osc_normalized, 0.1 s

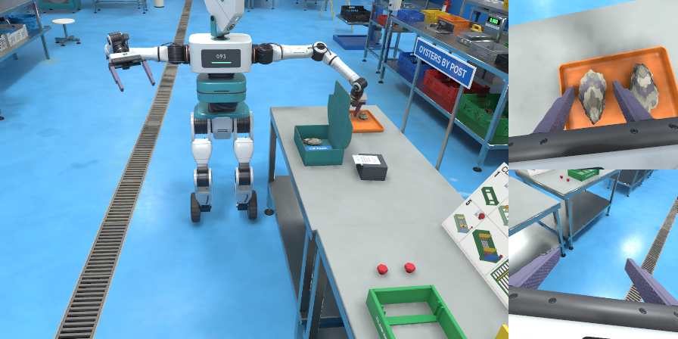R 515 -371 379, 71 40 -58, 49 -87 0, 128. L 74 755 24, -47 2 -88, 3 100 0, 74. Base. Camera 2205 -39 972, -85 9 -52, 10 100 2

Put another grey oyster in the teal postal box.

[0.000, 0.000, 0.000, 0.000, 0.000, 0.000, -1.00, 0.000, 0.000, 0.000, 0.000, 0.000, 0.000, 0.34, 0.000, 0.000, 0.000]
